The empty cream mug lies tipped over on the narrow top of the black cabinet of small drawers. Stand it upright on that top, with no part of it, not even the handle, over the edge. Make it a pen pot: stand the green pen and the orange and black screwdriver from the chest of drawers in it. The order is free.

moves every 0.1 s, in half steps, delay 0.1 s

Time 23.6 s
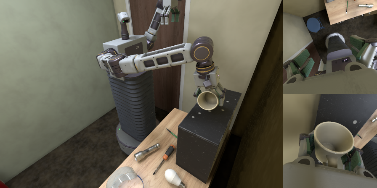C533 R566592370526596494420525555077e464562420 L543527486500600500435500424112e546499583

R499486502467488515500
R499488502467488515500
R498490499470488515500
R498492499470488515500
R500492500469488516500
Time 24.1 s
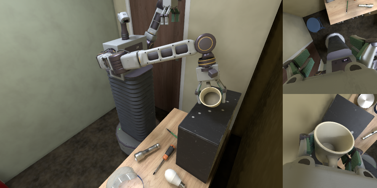C533 R566590368514594468411526537077e465558421 L543527486500600500435500424112e546499583

R499492502469486516500
R499494502469486516500
R500496500469488516500
R500496500469488516500
R500498500469488516500
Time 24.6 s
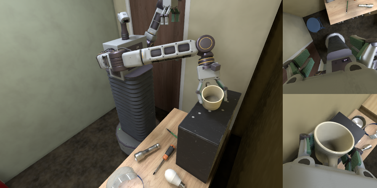C533 R567590367506582443404520518077e465556422 L543527486500600500435500424112e546499583

R500500500470488515500
R500502500470486515500
R500504500469486516500
R499508502469488516500
R499510502470488515500
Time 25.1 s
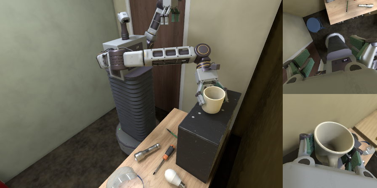C533 R567592366503562422400508502077e464555422 L543527486500600500435500424112e546499583

R499510502476490511500
R499506502484494507500
R499500502492498504500
hold
R497496503
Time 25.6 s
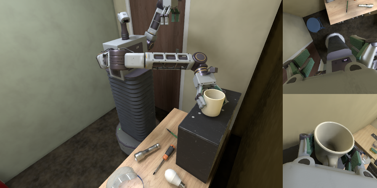C533 R567594366504549413400500495077e464555422 L543527486500600500435500424112e546499583

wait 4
R499494502
hold
R497494503
hold
hold
R497498503
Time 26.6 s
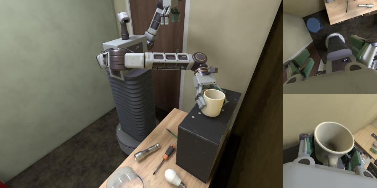C533 R567594366504549413400500495077e464555421 L543527486500600500435500424112e546499583

R497502503
R497506503
R500506503
R500506503
R497506503
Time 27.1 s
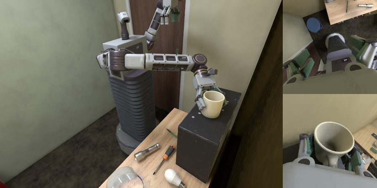C533 R567597365504549413400500495077e464556421 L543527486500600500435500424112e546499583

R496510505
R497494503
hold
hold
hold
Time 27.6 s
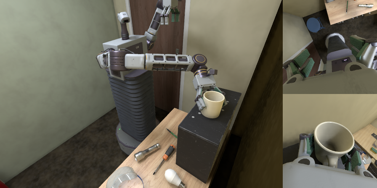C533 R567597366504549413400500495077e464556421 L543527486500600500435500424112e546499583

hold
hold
R497496503500500500525
hold
hold
hold
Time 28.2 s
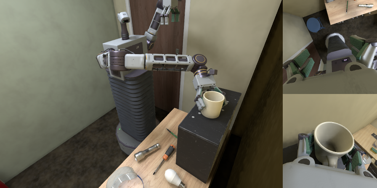C533 R567596366504549413400500495086e464556421 L543527486500600500435500424112e546499583

hold
hold
hold
hold
R497482526
R496466550502498501500
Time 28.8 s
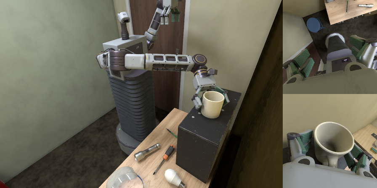C533 R567596366504549413400500495102e464556421 L543527486500600500435500424112e546499583

R491452572503496503500
R481450585506496502460
R455464585513494503460
R428488573521490506460
R411510557524488509465
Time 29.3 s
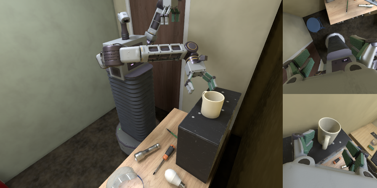C533 R560587386508555417401499490085e457549420 L543527487500600500435500424112e546499583

R405526544525486510500
R409546537528484510500
R418560534532484511500
R437576527534484512500
R456590516531482512500
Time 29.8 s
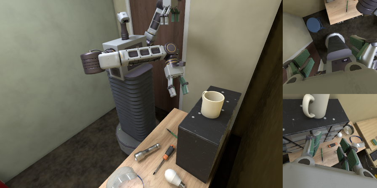C533 R537598397513575435404495474058e433552412 L543527486500600500435500424112e546499583

R477602507531482512500
R492606501530484511500
R505606494528486510500e508536493
R513604490525486507500e517534495
R518602491523486506500
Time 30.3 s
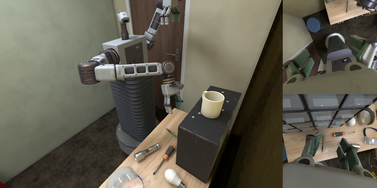C533 R535630396513592462410495457058e427565409 L543527486500600500435500424112e546499583

R515604491523486506500
R513604490521486506500
R513604490519488505500
R511602493515492504500
R508598493510494503500
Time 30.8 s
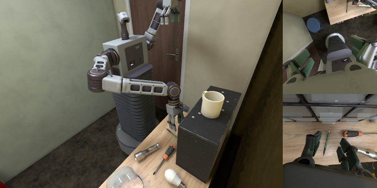C533 R538657393510598480415498447058e433574408 L543527486500600500435500424112e546499583

R504578495507494501500e532532505
R503554500e525522504
R502524501
hold
R499496502500500500500
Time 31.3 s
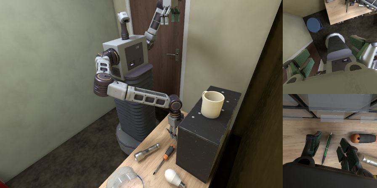C533 R539673392510598485417500444058e439582409 L543527486500600500435500424112e546499583

hold
hold
hold
hold
R500496503
hold
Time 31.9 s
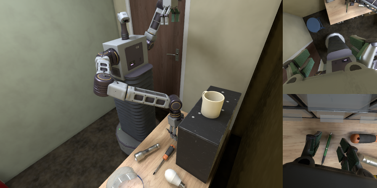C533 R539673391509599486417500444058e439582409 L543527486500600500435500424112e546499583

R500496503
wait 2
R500498503500500500473
R502502501
R502504501
R502504501498498499500
R502504501
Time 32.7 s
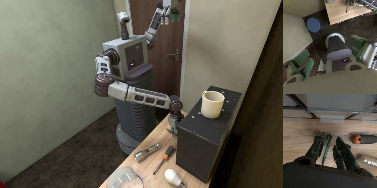C533 R540674391509599486417500444031e439583410 L543527486500600500435500424112e546499583

R502506501
R502508501
R500508500
R500508500
R502506501
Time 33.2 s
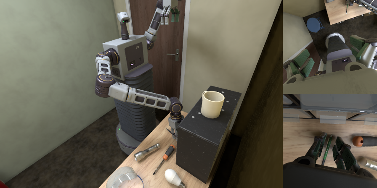C533 R540677391510598485417500444031e440584410 L543527486500600500435500424112e546499583

R500506503
R500506503
R500508500
R499496502
hold
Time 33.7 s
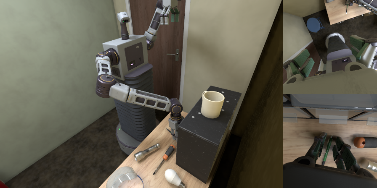C533 R540679391510598486418500443031e441585410 L543527487500600500435500424112e546499583

hold
hold
R500496503
hold
hold
